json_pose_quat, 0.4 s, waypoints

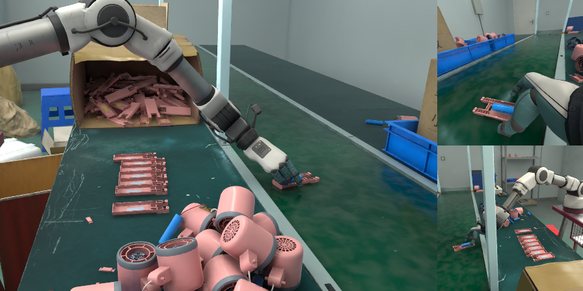R 1106 31 19, 60 16 -79, 26 -97 0, 46, tips 15 5 124, 15 89 126, 6 44 74, -10 41 66. Camera 685 -912 457, 22 92 -33, 97 -23 3
{"arm": {"position": [1.106, 0.031, 0.019], "rotation": [0.044, -0.937, -0.125, -0.324], "gripper": 0.046, "thumb": [0.015, 0.005, 0.124], "index": [0.015, 0.089, 0.126], "middle": [0.006, 0.044, 0.074], "ring": [-0.010, 0.041, 0.066]}}

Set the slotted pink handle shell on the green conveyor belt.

{"arm": {"position": [1.063, 0.021, 0.079], "rotation": [0.041, -0.938, -0.118, -0.324], "gripper": 0.070, "thumb": [0.015, -0.012, 0.123], "index": [0.015, 0.105, 0.124], "middle": [0.006, 0.044, 0.073], "ring": [-0.010, 0.040, 0.065]}}
